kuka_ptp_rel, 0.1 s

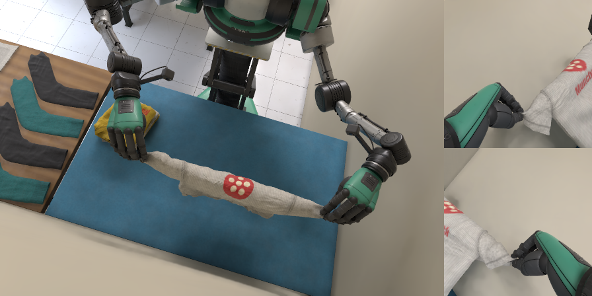R joints 96 49 -73 92 53 -34 37, 689 -136 416, 62 27 -74, 68 28 68, 0, tips 14 43 124, 24 52 126, 5 48 124, -13 47 122, -28 49 109. L joints 68 30 1 67 67 -67 -36, 701 329 414, 58 -34 -74, -64 37 -67, 0, tips 10 -41 125, 17 -51 125, 4 -53 127, -12 -47 122, -28 -48 109. Torso joints 265. Base. Camera 854 52 1031, -36 0 -93, -25 96 9

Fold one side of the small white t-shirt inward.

R: PTP_REL {A1 -0.78, A2 -0.49, A3 0.25, A4 -0.78, A5 -1.67, A6 0.86, A7 0.83}
R: GRIP(0.2)
L: PTP_REL {A1 0.87, A2 -0.43, A3 -0.32, A4 -2.03, A5 0.06, A6 0.58, A7 -1.25}
